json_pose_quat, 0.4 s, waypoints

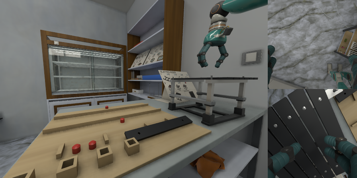R 224 -659 259, 7 3 -100, 77 63 7, 42, tips 0 -30 145, 12 29 147, -12 29 147. L 509 465 354, 26 0 -97, -1 -100 0, 126, tips 0 75 145, 12 -74 147, -12 -74 147. Base. Head -46 6. Camera 168 -66 184, 69 -71 -10, -72 -70 0
{"right": {"position": [0.224, -0.659, 0.259], "rotation": [0.024, 0.428, 0.903, 0.029], "gripper": 0.042, "thumb": [0.000, -0.030, 0.145], "index": [0.012, 0.029, 0.147], "middle": [-0.012, 0.029, 0.147]}, "left": {"position": [0.509, 0.465, 0.354], "rotation": [0.001, -0.991, 0.005, -0.132], "gripper": 0.126, "thumb": [0.000, 0.075, 0.145], "index": [0.012, -0.074, 0.147], "middle": [-0.012, -0.074, 0.147]}, "base": [0.000, 0.000, 0.000], "head": [-0.800, 0.100]}

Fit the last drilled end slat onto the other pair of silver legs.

{"right": {"position": [0.265, -0.523, 0.242], "rotation": [0.014, 0.621, 0.783, 0.014], "gripper": 0.041, "thumb": [0.000, -0.030, 0.146]}, "left": {"position": [0.510, 0.464, 0.355]}, "head": [-0.800, 0.102]}
